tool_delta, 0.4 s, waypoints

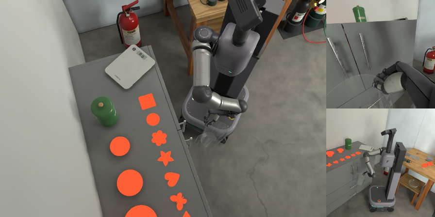R 217 1554 511, -49 55 -68, -81 -1 58, 0, tips 14 33 104, 18 43 105, 5 42 105, -10 38 102. Camera 2238, -1 93 36, 100 1 0

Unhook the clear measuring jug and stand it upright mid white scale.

R646498450541497473500t504527486i499485493m500493496r501496498
